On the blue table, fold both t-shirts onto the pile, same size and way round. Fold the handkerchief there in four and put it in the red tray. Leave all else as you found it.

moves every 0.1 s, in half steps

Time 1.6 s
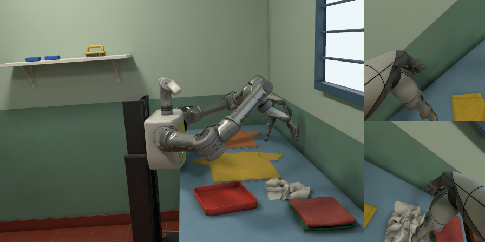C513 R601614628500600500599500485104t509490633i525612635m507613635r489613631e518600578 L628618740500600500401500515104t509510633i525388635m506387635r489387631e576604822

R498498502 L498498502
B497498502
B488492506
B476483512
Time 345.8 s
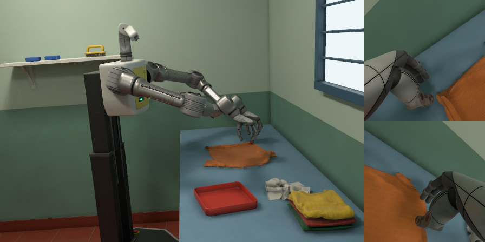C513 R582639719499600500599501488040t514523634i525578635m507579635r488579631e507574648 L605652799500600500400500493036t514476634i525423635m506424635r489423631e516567851

R552494435500510498500e502488494 L498496498500496500500
R554494435500510498500 L498496496
R552496441500510498500 L498496496500496500500
R547496447500508500500
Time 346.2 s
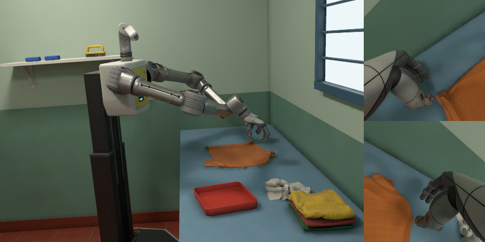C513 R594638706500600501598500481040t514523634i525578635m507579635r488579631e507572646 L605652798500600500400500491036t514476634i525423635m506424635r489423631e517567851

R537496458500506498500 L496498498500498500500
R526496469500504498500 L496498498
R513498481498504498500
hold
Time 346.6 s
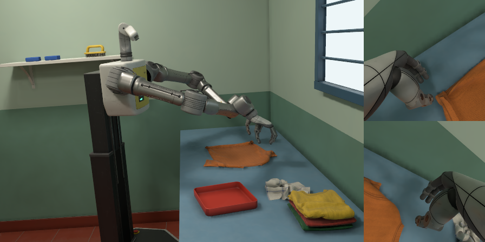C513 R600638700500600500597500478040t514523634i525578635m507579635r488579631e507571647 L605652798500600500401500490036t514476634i525423635m506424635r489423631e517567851

R498498498
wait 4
R496498498 L496496498
hold
L498496498
hold
hold
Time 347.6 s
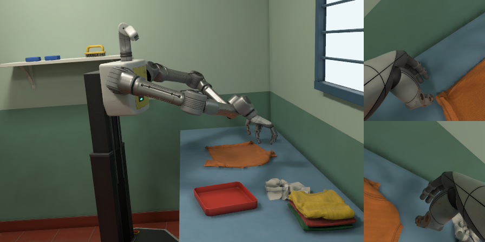C513 R601638699500600500597500477040t514523634i525578635m507579635r488579631e507571647 L605652798500600500401500490036t514476634i525423635m506424635r489423631e517567851

hold
L498496496 B500499501
L498496494 B501498503
L498498492500502500500 B502497505
L501498490 B503495507
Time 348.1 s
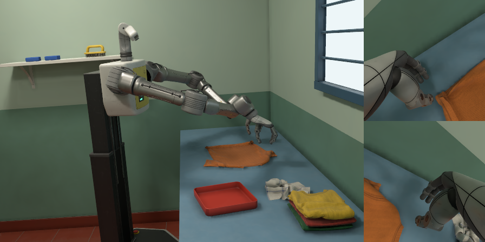C513 R601638700500600500598500478040t514523634i525578635m507579635r488579631e508571647 L605652798500600500401500489036t514476634i525423635m506424635r489423631e516567850

L503498486502504500500 B503493509
R496498498 L503496484502506500500 B503492511
L503496482500506500500 B504492513
L505496480500506498500 B505490514
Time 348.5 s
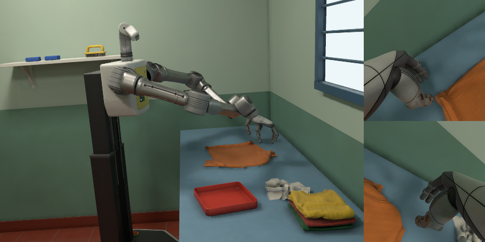C513 R603638702500600500598500481040t514523634i525578635m507579635r488579631e512571647 L605652798499600500401499490036t514476634i525423635m506424635r489423631e515568848

L507498478500506498500 B505489516
L508498474500506500500 B506488518
L506496474500508500500 B506488519
L506498474500508500500 B507487519
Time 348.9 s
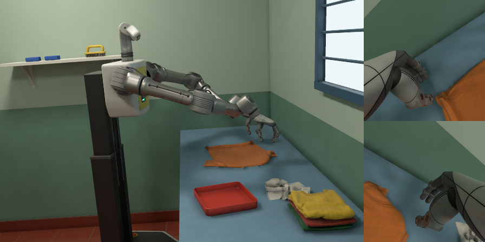C513 R606638707500600500599500486040t514523634i525578635m507579635r488579631e518571647 L605652798500600500401500490036t514476634i525423635m506424635r489423631e513568846

L508498474500508500500 B507486520
L508496472500508500500e517500479 B507485521
L508496468500508500500e517498479 B507485522
L508496468500510498500e517502479 B508485523
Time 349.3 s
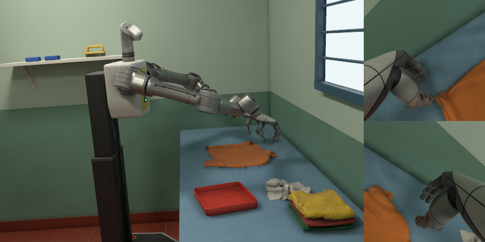C513 R609638712500600500600500492040t514523634i525578635m507579635r488579631e525571647 L605652797500600500401500490036t514476634i525423635m506424635r489423631e510568842

L508498470500510500500 B508485523
L510498471500508500500 B507484522
L510498471500508500500 B507485522
L506496470500510500500 B507485522
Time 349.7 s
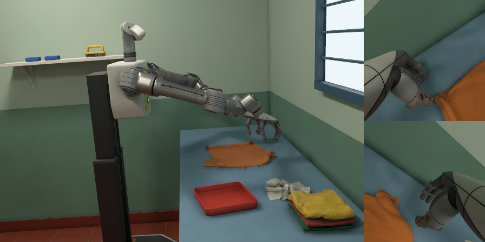C513 R612638719500600500600500499040t514523634i525578635m507579635r488579631e532571648 L605652797500600500401500490036t514476634i525423635m506424635r489423631e508569838

L506496472500510500500 B507486521
L508498472500508498500 B507486521
L508498472500506498500 B507487520
L508498474500508500500 B507487518
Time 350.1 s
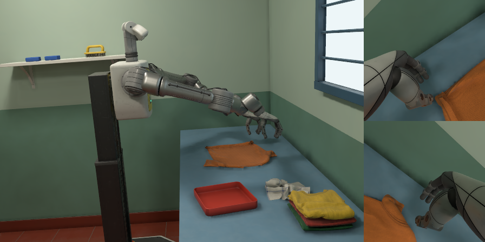C513 R614638725500600500600500505040t514523634i525578635m507579635r488579631e539571649 L605652798500600500401500490036t514476634i525423635m506424635r489423631e506570835

L507496476500508500500 B506488517
L505496478500506500500 B505489516
L503498482500504500500 B504490514
L503496484500504500500 B504491512
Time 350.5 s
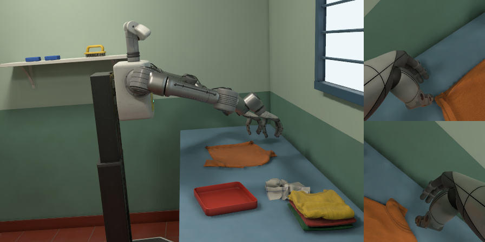C513 R616638729500600500600500510040t514523634i525578635m507579635r488579631e544571650 L606652797500600500401500490036t514476634i525423635m506424635r489423631e504570832

L503496484500504500500 B504493511
L503498486500504500500 B503494509
L501498490 B502495507
L498496492500502498500 B501497505
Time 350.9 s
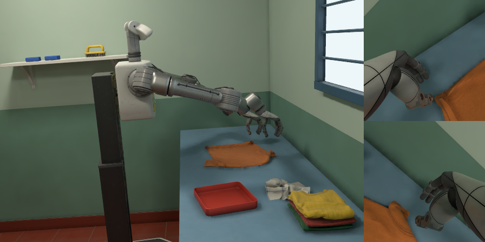C513 R617638732500600500599500513040t514523634i525578635m507579635r488579631e547571651 L606652797499600500401499490036t514476634i525423635m506424635r489423631e504570830

B501498503
L498498498
hold
hold
